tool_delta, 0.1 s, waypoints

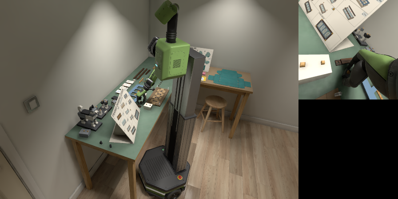R -63 1047 1474, 0 100 -1, -92 0 -40, 21, tips 15 22 124, 15 72 126, 6 43 74, -10 40 66. Base. Camera 1072, 1 57 82, 100 -2 0

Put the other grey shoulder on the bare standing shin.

R500500501499501499494t500503500i500497500m500499499r500500499 B500500500
